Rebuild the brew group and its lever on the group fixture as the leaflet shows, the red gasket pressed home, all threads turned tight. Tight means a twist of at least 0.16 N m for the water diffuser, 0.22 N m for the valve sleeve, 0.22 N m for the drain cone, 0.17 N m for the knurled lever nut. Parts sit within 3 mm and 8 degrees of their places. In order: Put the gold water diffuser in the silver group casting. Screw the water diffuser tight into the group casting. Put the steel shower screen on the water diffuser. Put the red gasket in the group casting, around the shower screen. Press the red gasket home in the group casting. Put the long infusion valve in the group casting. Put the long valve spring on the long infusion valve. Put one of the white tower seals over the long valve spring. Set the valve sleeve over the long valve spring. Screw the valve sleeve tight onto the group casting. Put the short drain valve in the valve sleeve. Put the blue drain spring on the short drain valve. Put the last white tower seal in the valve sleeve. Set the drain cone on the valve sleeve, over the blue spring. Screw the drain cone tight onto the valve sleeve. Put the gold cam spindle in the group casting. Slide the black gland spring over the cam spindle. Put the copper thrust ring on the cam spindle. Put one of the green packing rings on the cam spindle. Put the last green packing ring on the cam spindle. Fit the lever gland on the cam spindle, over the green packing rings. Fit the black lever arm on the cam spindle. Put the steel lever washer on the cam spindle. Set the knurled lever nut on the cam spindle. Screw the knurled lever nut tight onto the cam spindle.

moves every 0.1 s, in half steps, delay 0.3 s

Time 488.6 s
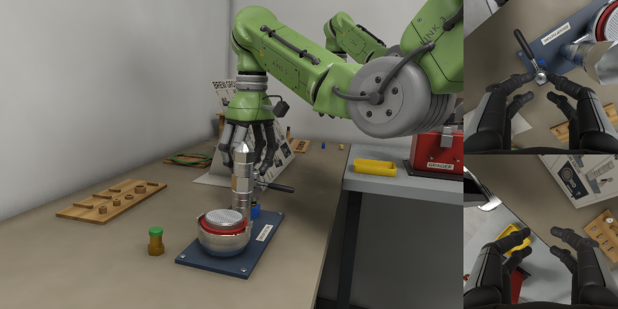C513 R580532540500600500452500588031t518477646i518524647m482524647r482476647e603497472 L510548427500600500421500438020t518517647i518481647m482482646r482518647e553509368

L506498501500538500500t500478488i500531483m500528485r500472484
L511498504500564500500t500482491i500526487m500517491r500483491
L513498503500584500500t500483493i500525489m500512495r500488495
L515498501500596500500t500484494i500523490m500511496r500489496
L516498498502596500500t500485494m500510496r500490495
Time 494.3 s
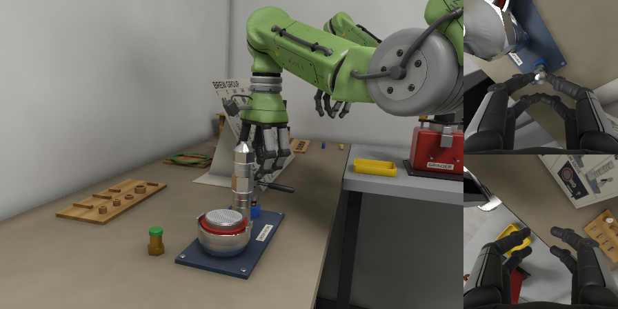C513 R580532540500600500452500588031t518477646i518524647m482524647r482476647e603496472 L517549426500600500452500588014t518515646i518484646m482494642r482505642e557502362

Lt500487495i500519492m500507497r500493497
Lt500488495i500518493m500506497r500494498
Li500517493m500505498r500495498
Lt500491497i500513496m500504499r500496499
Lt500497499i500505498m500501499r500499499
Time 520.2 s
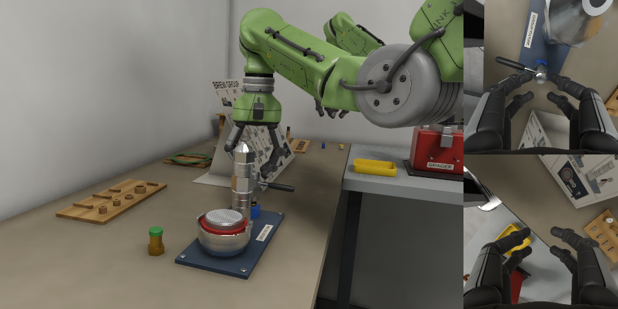C513 R580532540500600500452500588031t518477646i518524647m482524647r482476647e604496472 L513549429499600500400499497027t518522646i518479647m482480646r482520646e555505366

L495500495500462500500
hold
hold
L502498498500500500500
hold
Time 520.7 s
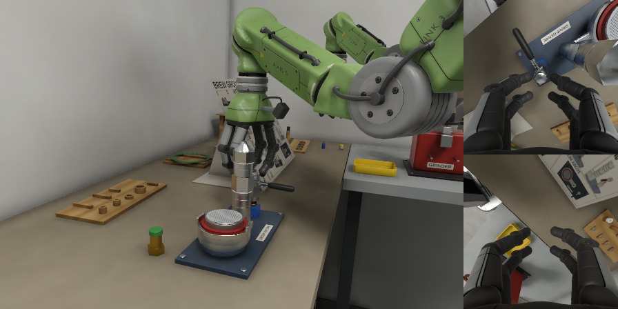C513 R580532540500600500452500588031t518477646i518524647m482524647r482476647e604496472 L510549428500600500421500439027t518522646i518479647m482479647r482521647e553509368

Lt500498501i500503500m500503500r500497500
Lt500496501i500505500m500505500r500495500
L502500498500502500500t500496500i500505500m500505500r500495500
Lt500497500i500502500m500502500r500498500
L502500500500504500500t500489496i500515494m500514494r500486494
L504500499500520500500t500478489i500531484m500530484r500470484
L506498501500540500500t500471484i500541475m500537476r500463476
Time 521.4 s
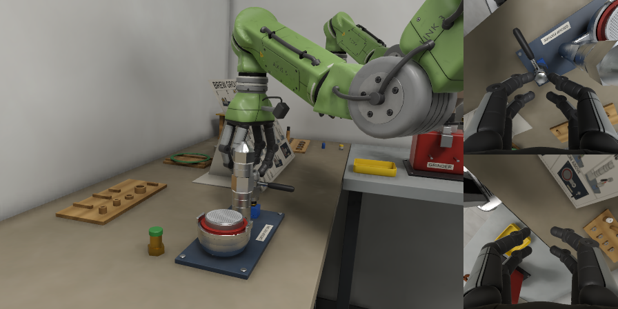C513 R580532540500600500452500588031t518477646i518524647m482524647r482476647e604496472 L510549428500600500421500439020t518518647i518482647m482483647r482517647e553509368

L511498502500564500500t500474486i500537478m500525484r500475484
L513498503500584500500t500475488i500536480m500524486r500476486
L515498501502594500500t500476488i500534481m500522487r500478487
L516498496502596500500t500477489i500532482m500521488r500479488
L517498494500598500500t499479490i500531484m500519489r500480489
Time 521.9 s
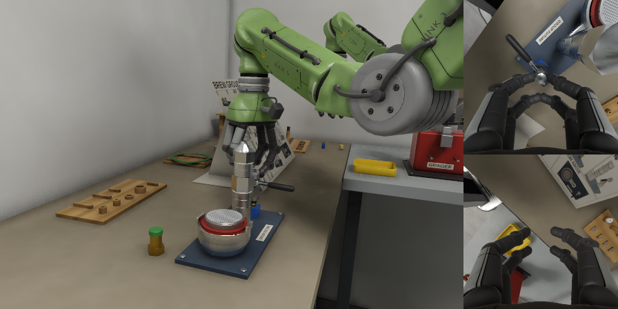C513 R580532540500600500452500588031t518477646i518524647m482524647r482476647e603496472 L511549428500600499408500462014t519515646i518485646m482495641r482505642e554508367

L515498495500598500500t499480491i500530485m500518490r500481490
L512498491500596500500i500529485r500482490
L512498489500596500500t500481491i500528486m500517491r500482491
L511498485500598500500m500516491r500483491
L509498486500594500500t500482492i500527487m500516492r500484492
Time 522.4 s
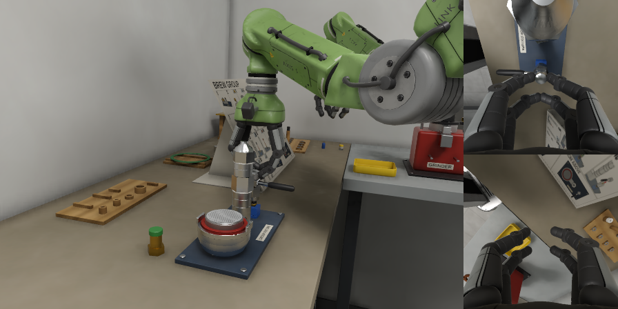C513 R580532540500600500452500588031t518477646i518524647m482524647r482476647e604496472 L515549428500600500411500545014t518515646i518485646m482495642r482505642e555504364

L505498487500578500500i500526487m500515492
L504498489500556500500r500485492
L503498493500530500500i500525488m500514492
L502498498500512500500t500483493m500514493r500486493
L502498498
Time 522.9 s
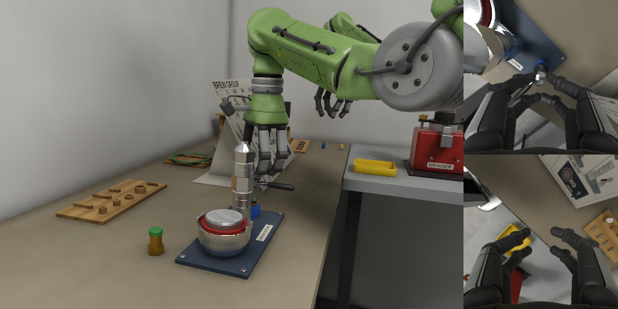C513 R580532540500600500452500588031t518477646i518524647m482524647r482476647e603496472 L517549425500600500471500596015t519515646i518485646m482495642r482505643e558500361

Li500524489m500513493
Lt499484493r500487493
Li500522490m500512494r500488494
Lt500492497i500512495m500506497r500494497
Lt501500500i500501500m500501500r500499500
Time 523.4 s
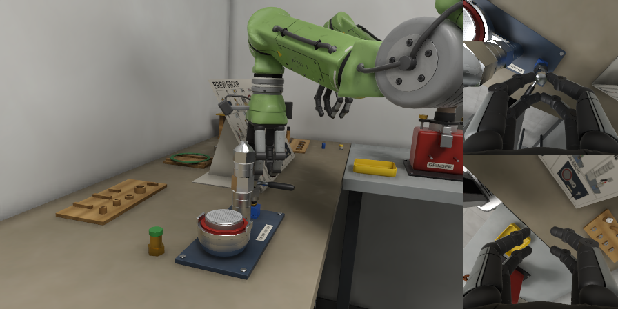C513 R580532540500600500452500588031t518477646i518524647m482524647r482476647e603496472 L518549425500600500485500599015t519516646i518485646m482495642r482506643e558499360

L502498498500498500500t500501500i500499500m500499500r500501500
Lt500501500i500499500m500499500r500501500
L500500500500486500500t500501500i500499500m500498500r500502500
L499500504500466500500t500502500i500498500m500498500r500502500e498498502
L497498507500438502500t500504499i500496499m500497500r500503500
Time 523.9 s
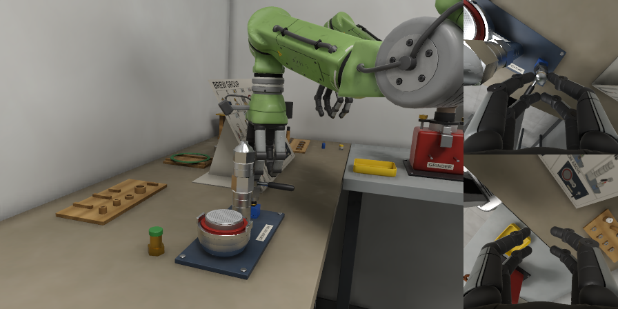C513 R580532540500600500452500588031t518477646i518524647m482524647r482476647e603496472 L518549425500600500484500599019t519518647i518483647m482493643r482507643e558499360

L494498510500410502500
L490500510500392500500t500501500i500499500m500493501r500507501
L488500511500384500500m500492502r500508502
L485498507500382500500i500500501m500492503r500508503
L484498504500382500500m500494502r500506502
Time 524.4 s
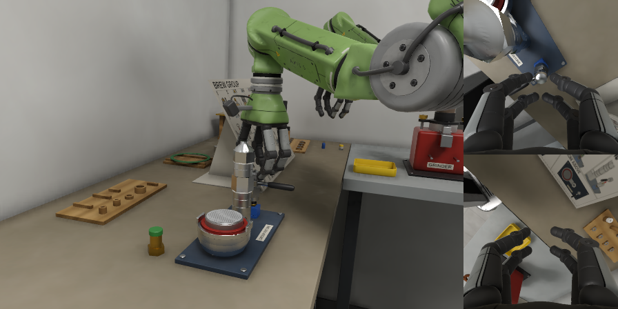C513 R580532540500600500452500588031t518477646i518524647m482524647r482476647e603496472 L517549427500600500438500578027t519522646i518479646m482490643r482511643e557500362

L484498500500384500500m500496501
L485500495500384502500m500497501r500502501
L487500495500396502500
L488500494500418500500r500501500
L493498495500448500500
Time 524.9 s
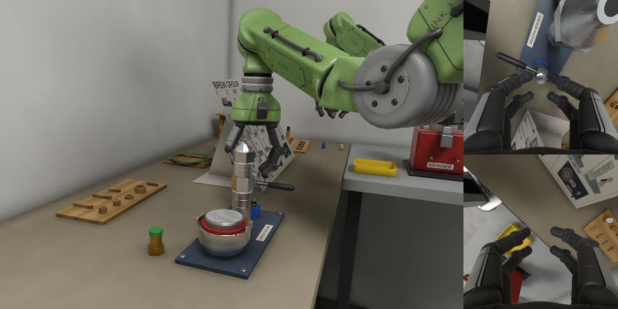C513 R580532540500600500452500588031t518477646i518524647m482524647r482476647e604496472 L513549428500600500401500486026t519521646i518479647m482480646r482520646e554506366

L497498495500476500500
hold
L502500498
hold
Lt500495500i500505500m500505500r500496500
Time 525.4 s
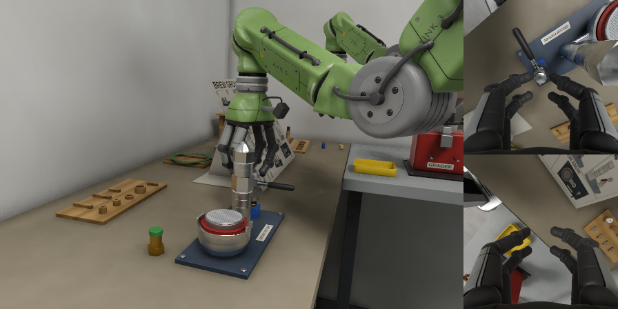C513 R580532540500600500452500588031t518477646i518524647m482524647r482476647e604496472 L510549427500600500421500438026t519521646i518479647m482479647r482521646e553509368

hold
Lt500495500i500505500m500505500r500496500
Lt500499500i500501500m500501500r500498500
L504500499500512500500t500488495i500519492m500518492r500483493
L506500501500528500500t500476488i500535480m500534481r500467482
L509498502500552500500t500472484i500540475m500536477r500465478
L511498502502576500500t499475486i500535479m500523485r500477486
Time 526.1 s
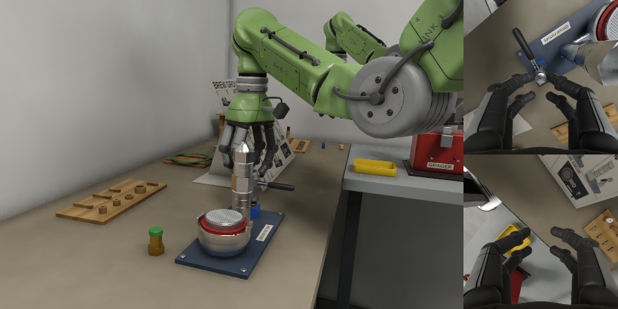C513 R580532540500600500452500588031t518477646i518524647m482524647r482476647e604496472 L510549428500600500421500439018t519517647i518482647m482484647r482517646e553509368

L515496501502592500500t499476488i500534481m500522487r500478487
L516496498500596500500t499478489i500532483m500520489r500480489
L516498496500596500500t500478490m500519490
L515498495500596500500t500479490i500531484r500481490
L515498493500598500500t500480491i500530485m500518490r500482491
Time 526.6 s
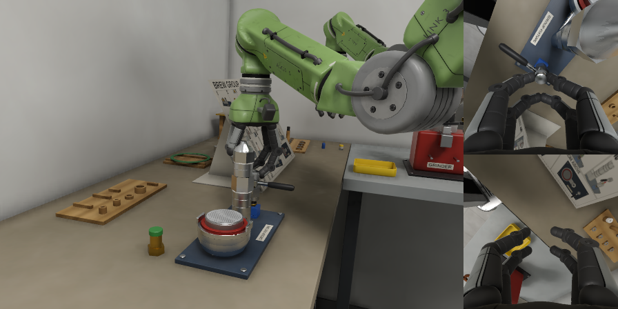C513 R580532540500600500452500588031t518477646i518524647m482524647r482476647e604496472 L513549428500600500401500486014t518515645i518485646m482496641r482506642e554507366

L514498491500598500500t500481491i500528486m500516491r500484491
L511498487500596500500t500482492i500527487m500514492r500485492e511478483
L511498485500596500500i500525488m500513493r500486493
L507498486500588500500t500483493i500524489m500512494r500487494
L506498488500570500500t500484493r500488494
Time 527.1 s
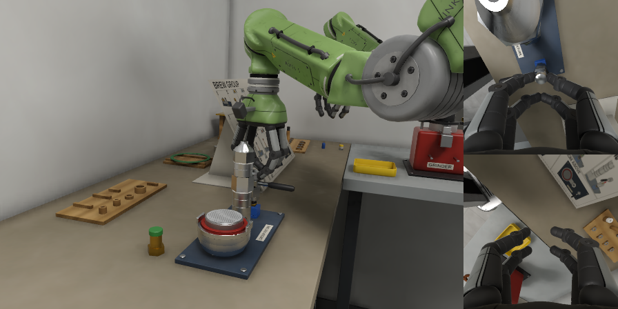C513 R580532540500600500452500588031t518477646i518524647m482524647r482476647e604496472 L516549428500600500419500559014t518515646i518485646m482496642r482506642e556503363

L502498491500544500500i500523490m500511495
L503498495502520500500t500485494i500522491m500510495r500489495
Li500521491r500490495
Lt499486495m500509496r500491496
Lt499487495i500519492m500508496r500492496
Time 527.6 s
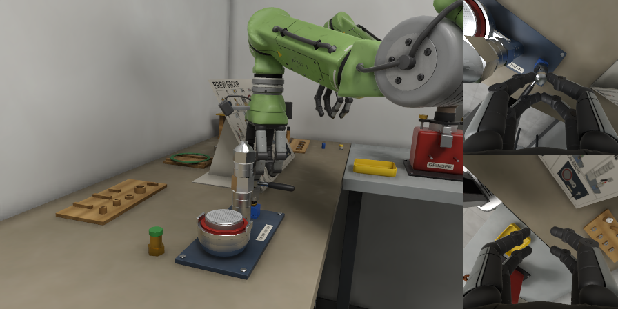C513 R580532540500600500452500588031t518477646i518524647m482524647r482476647e604496472 L518549425500600500482500598014t519515646i518485646m482495643r482506643e558499360

Lt500493497i500510496m500504498r500496498
Lt501500500i500501500m500501500r500499500
L500500498500498500500t500501500i500499500m500499500r500501500
Lt500501500i500499500m500499500r500501500
L500500500500486500500t500502500i500498500m500498500r500502500
L501498504500468500500t500502500i500498500m500497500r500502500
L497498507500438500500t499504500i500496500m500490502r500508502
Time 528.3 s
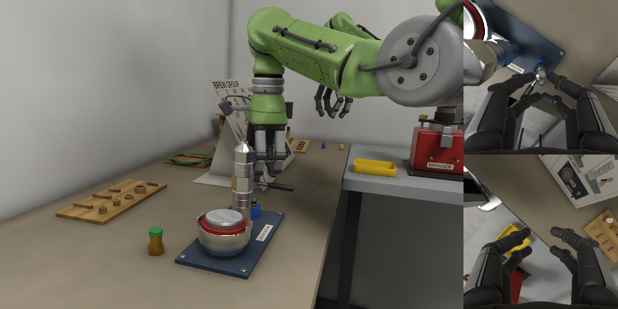C513 R580532540500600500452500588031t518477646i518524647m482524647r482476647e604496471 L518549425501600500484500599018t520517647i518483647m482494643r482508643e558499360

L494498510500410500500t499502500i500497500m500489503r500510503
L490500510500390500500m500490503r500509503
L488500511500384500500
L485500507498384500500t500501500m500496501r500503501
L484498504500382500500r500502500
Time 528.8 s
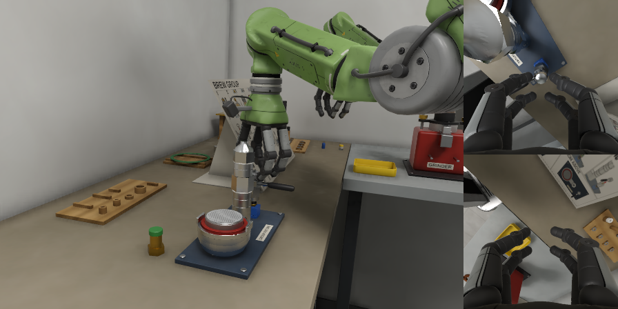C513 R580532540500600500452500588031t518477646i518524647m482524647r482476647e604496472 L517549427500600500438500578026t519521647i518479647m482484645r482517646e557501362

L485498499500384500500
L485498495500384500500m500499500r500501500
L487500495500396500500
L488500494500418500500
L493500495500446500500
